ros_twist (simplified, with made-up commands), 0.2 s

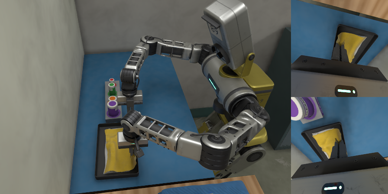R 467 -46 896, 1 10 -99, -100 9 0, 2. L 488 168 896, -1 -10 -99, 100 -9 0, 2. Base. Camera 555 768 1724, -14 -74 -66, -98 19 0

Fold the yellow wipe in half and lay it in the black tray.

right_twist: {linear: {x: 0.055, y: -0.005, z: -0.022}, angular: {x: 0.00, y: 0.00, z: 0.00}}
right_gripper: {position: 0.003}
left_twist: {linear: {x: 0.051, y: 0.000, z: -0.022}, angular: {x: 0.00, y: 0.00, z: 0.00}}
left_gripper: {position: 0.003}
cmd_vel: {linear: {x: 0.000, y: 0.000}, angular: {z: 0.00}}
